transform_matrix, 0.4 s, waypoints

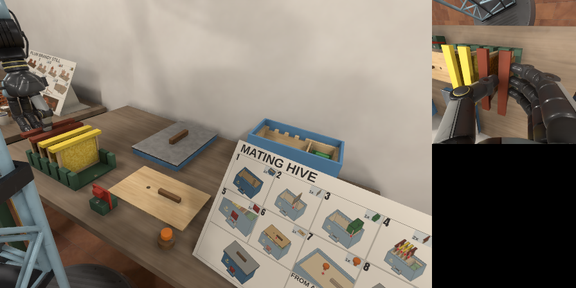R 325 138 130, -11 -27 -96, 35 89 -29, 18, tips 0 -21 175, 30 20 178, 0 20 178, -30 20 178. Base. Camera -305 -458 514, 87 3 -49, 10 -99 11
matrix: -0.931 0.349 -0.109 0.325 0.366 0.891 -0.269 0.138 0.004 -0.290 -0.957 0.130; gripper: 0.018; thumb: 0.000 -0.021 0.175; index: 0.030 0.020 0.178; middle: 0.000 0.020 0.178; ring: -0.030 0.020 0.178
base: 0.000 0.000 0.000

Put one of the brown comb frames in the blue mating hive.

matrix: -0.931 0.349 -0.112 0.325 0.366 0.889 -0.274 0.137 0.004 -0.296 -0.955 0.167; gripper: 0.003; thumb: 0.000 0.005 0.163; index: 0.030 0.006 0.173; middle: 0.000 0.004 0.172; ring: -0.030 0.005 0.172
